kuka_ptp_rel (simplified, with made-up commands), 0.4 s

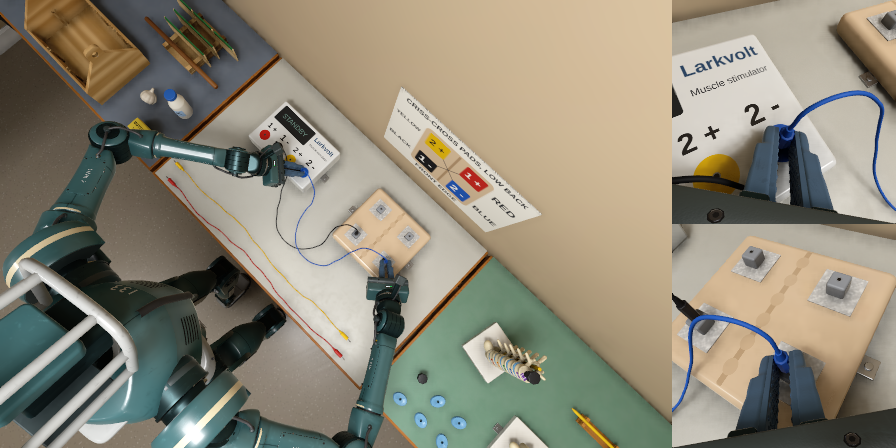R joints 43 62 -64 91 -92 29 -26, 545 -282 85, 57 47 -68, 64 -77 0, 11. L joints 60 42 -85 92 -132 30 25, 568 103 81, 56 -47 -68, -64 -77 0, 11. Torso joints 450. Base. Camera 410 -205 1177, 11 10 -99, 70 -71 0

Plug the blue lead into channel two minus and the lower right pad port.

R: PTP_REL {A1 -0.33, A2 -0.46, A3 -0.06, A4 -0.85, A5 0.53, A6 -0.17, A7 -1.34}
R: GRIP(0.5)
L: PTP_REL {A1 -0.40, A2 -0.38, A3 -0.07, A4 -0.81, A5 -0.05, A6 -0.50, A7 -0.28}
L: GRIP(0.3)
